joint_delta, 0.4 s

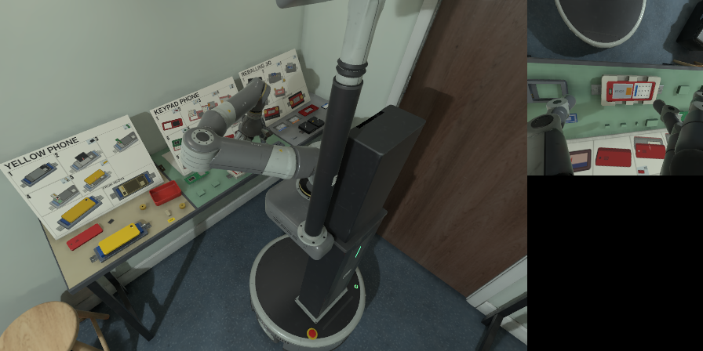R joints -65 74 -99 134 -66 -116 57, 425 13 66, -1 17 -99, -5 98 17, 136, tips 0 -81 177, 30 125 157, 0 78 179, -30 121 160. Torso joints 662. Base. Camera -309 568 859, 53 -46 -72, -65 -76 0

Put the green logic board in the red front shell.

R470518467511513492445471t500511499i500500500m500480499r500504496
